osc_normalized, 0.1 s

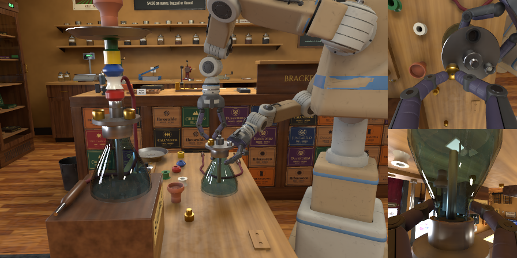R 402 139 120, 30 83 -47, -94 34 0, 49, tips 0 -33 145, 0 32 146. L 423 176 214, 0 0 -100, -86 -51 0, 8, tips 0 11 144, 0 -14 146. Base. Camera -4 1048 462, 48 -85 -22, -87 -49 -1

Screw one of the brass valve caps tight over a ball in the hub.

[0.000, 0.000, 0.000, 0.000, 0.000, 0.000, 0.46, 0.000, 0.000, 0.000, 0.000, 0.000, 0.000, 0.000, 0.000, 0.000, 0.000, 0.000, 0.000, 0.70, 0.000, 0.007, 0.004, 0.000, 0.000, 0.000, 0.000, 0.000, 0.000]
